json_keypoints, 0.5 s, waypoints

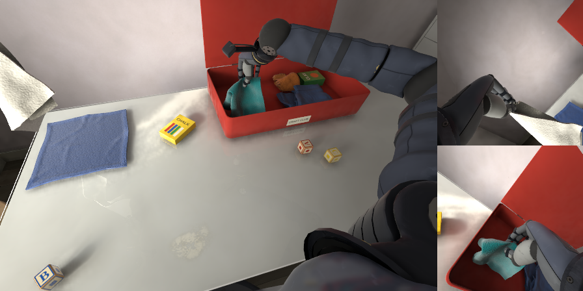R 603 -388 159, 6 -2 -100, 97 -25 7, 6, tips 15 41 122, 20 62 126, 4 61 126, -13 56 122, -27 56 109. L 671 163 467, 47 -2 -88, -79 43 -43, 0, tips 13 -37 125, 17 -50 125, 4 -49 127, -13 -47 122, -28 -49 110. Base. Head -28 50. Camera 118 -36 548, 57 -30 -77, -47 -88 0
{"right": {"points": [595.2, -386.1, 278.8, 590.3, -385.0, 158.3, 615.1, -391.3, 159.9], "thumb": [15.1, 40.9, 122.1], "index": [20.4, 61.8, 125.5], "middle": [3.7, 61.2, 125.8], "ring": [-12.9, 56.2, 122.2], "little": [-27.4, 56.5, 109.0]}, "left": {"points": [614.3, 165.0, 572.8, 663.1, 166.9, 462.8, 678.9, 158.2, 471.4], "thumb": [12.9, -37.2, 125.2], "index": [17.3, -50.3, 125.3], "middle": [3.8, -49.5, 127.0], "ring": [-12.8, -47.2, 121.8], "little": [-27.8, -49.5, 109.5]}, "base": [0.0, 0.0, 0.000], "head": [-0.487, 0.873]}

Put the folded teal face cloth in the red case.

{"right": {"points": [580.0, -384.0, 251.5, 577.8, -383.6, 131.1, 597.2, -388.5, 132.4], "thumb": [17.6, 58.5, 114.5], "index": [20.1, 47.0, 120.1], "middle": [4.4, 53.6, 122.4], "ring": [-12.7, 54.8, 121.8], "little": [-27.5, 56.9, 109.1]}, "left": {"points": [614.1, 165.0, 573.0, 662.9, 166.9, 462.9, 678.7, 158.2, 471.6], "thumb": [18.0, -64.3, 114.5], "index": [19.3, -35.5, 119.7], "middle": [5.0, -39.9, 122.2], "ring": [-12.8, -47.9, 121.8], "little": [-27.8, -50.2, 109.5]}, "base": [0.0, 0.0, 0.001], "head": [-0.485, 0.874]}
